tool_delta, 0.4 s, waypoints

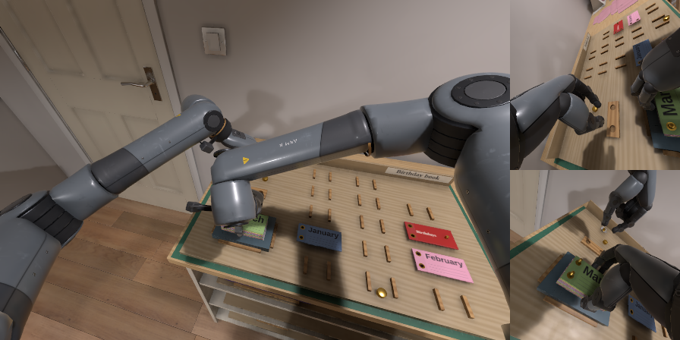R -27 494 333, -1 100 -2, 27 2 96, 63, tips 17 7 124, 27 87 125, 6 87 124, -14 43 57. L -26 437 470, 0 100 0, -97 0 -25, 7, tips 17 -29 123, 25 -63 125, 6 -44 75, -13 -40 67. Base. Camera 559, 0 68 73, 100 0 0

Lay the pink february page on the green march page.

R496500494500500500502t500499500i500501500m500501500r500498508 L500500500500500500501t500501500i500500500m500499499r500500500 B500500500
